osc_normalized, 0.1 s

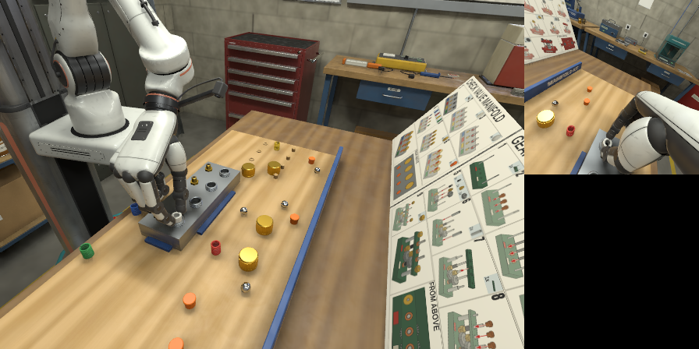R 481 -362 78, 22 -5 -98, -22 -97 0, 4, tips 20 49 177, 23 86 178, 9 63 94, -14 59 83, -31 58 76. Base. Camera 694 -722 454, -10 81 -58, 99 16 6

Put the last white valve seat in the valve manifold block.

[0.000, 0.000, 0.000, 0.000, 0.000, 0.000, 1.00, -0.001, -0.007, 0.002, 0.000, 0.000, 0.000, 0.000, 0.000, 0.000, 0.000, 0.000, 0.000, 0.000, 0.000, 0.000, 0.000, 0.000, 0.000]
